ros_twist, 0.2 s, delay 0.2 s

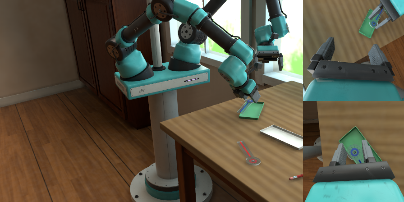R 627 176 56, -17 60 -78, 96 27 -1, 44. L 528 336 131, 72 -38 -58, -43 -90 5, 94. Camera 1759 -605 610, -89 27 -37, 33 94 -10

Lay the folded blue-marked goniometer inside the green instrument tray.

right_twist: {linear: {x: -0.008, y: 0.019, z: -0.023}, angular: {x: 0.00, y: 0.00, z: 0.16}}
right_gripper: {position: 0.033}
left_twist: {linear: {x: 0.000, y: 0.000, z: 0.000}, angular: {x: 0.00, y: 0.00, z: 0.00}}
left_gripper: {position: 0.094}
